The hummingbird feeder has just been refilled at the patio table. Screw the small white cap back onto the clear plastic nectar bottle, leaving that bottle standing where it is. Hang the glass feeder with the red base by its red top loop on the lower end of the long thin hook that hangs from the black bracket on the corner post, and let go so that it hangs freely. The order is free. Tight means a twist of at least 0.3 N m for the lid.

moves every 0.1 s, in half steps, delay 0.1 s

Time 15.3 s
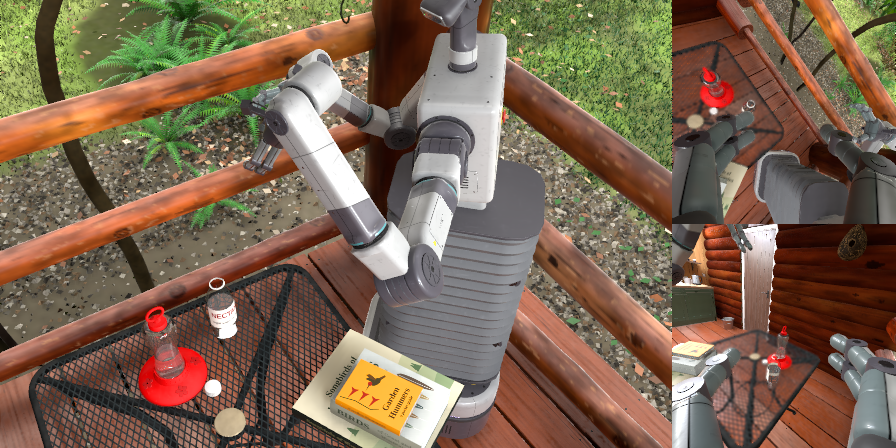C544 R458742586459508409410482539094t500445646i512556647m488556647e547802663 L459698501454580538510462592072t500548646i512459647m488459647e531726446

R465542409498498489500t500496499i500503499m500503499e481492446 L463556476518444459500t500492500
R463544408498498489500e481490446 L465558474515442460500t500495499i500507499m500507499
R465542412499498490500e482488447 L467556473513442463500t500499500i500501500m500501500
R466544410499500490500i500501500m500501500e475484462 L467558473512440465500t500499500
R467542408499502490500e467478478 L466560472512438465500t500499500
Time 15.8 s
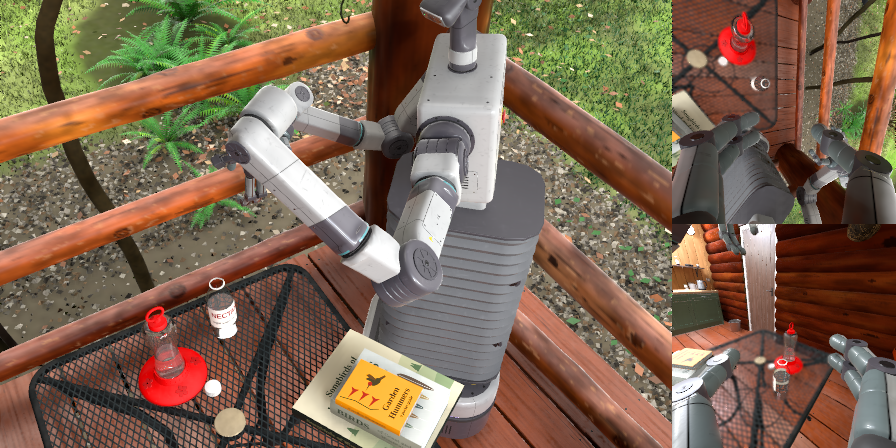C544 R448754562463510408407492536099t500441645i512558646m488558646e542800649 L449714494468590530451457576058t500539646i512465647m488465647e530725446

R465542412500504493500e461472491 L468558472511438466500
R465542412500506493500e457468488 L471560471507438468500
R469544410503506492500e452460489 L472560469506436470500
R471544411503506492500e452458482 L473562468504434472500
R473536425503508495500e457458478 L475560466503434473500
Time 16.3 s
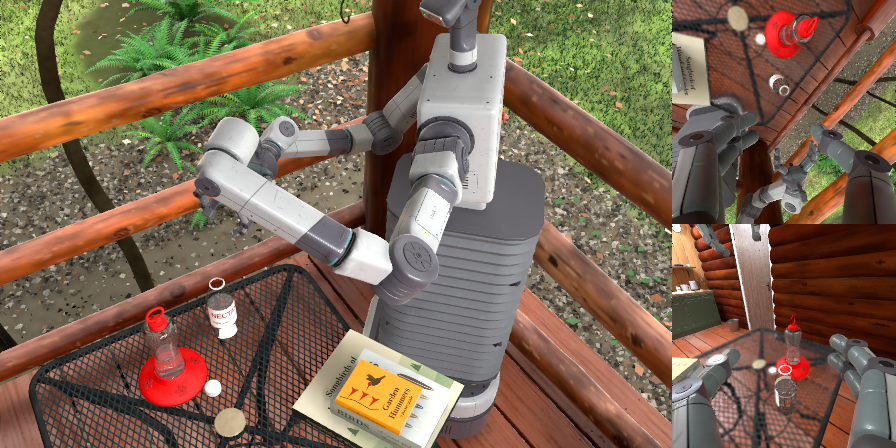C544 R438766538461514409408498539099t500441645i512558647m488558647e532793645 L440731486481596523409475532058t500538646i512464647m488464647e528723447

R478532435503508495500e461462479 L476562467501432474500
R485522454504506498500e467464485 L479562467499432476500
R489514469503504499500e479476484 L480564465499432480500
R497504486e492486487 L480562465498432482500
R502500494500502500500e497494491 L482566462495428482500
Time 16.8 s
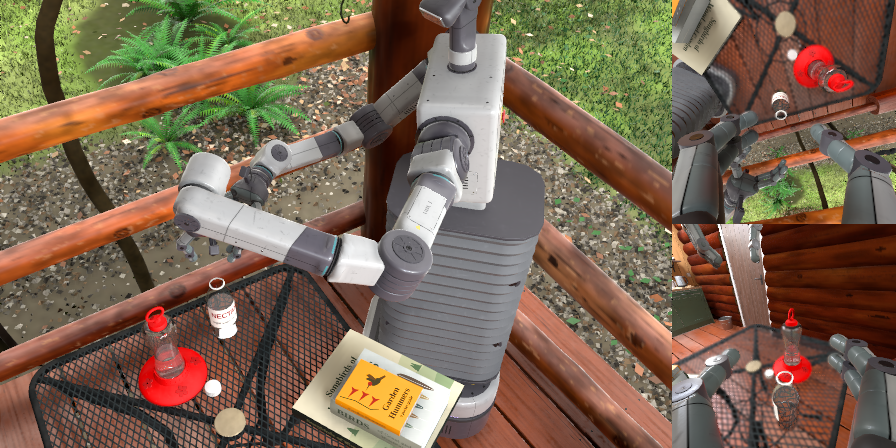C544 R433774525457517411410500543099t500441645i512558647m488558647e524785642 L433748477491598515404495474058t500538646i512464647m488463647e526721448

L484564463494430484500
L487564462494430487500
L488564461492430490500
L489564459491430492500
L489558462492436494500
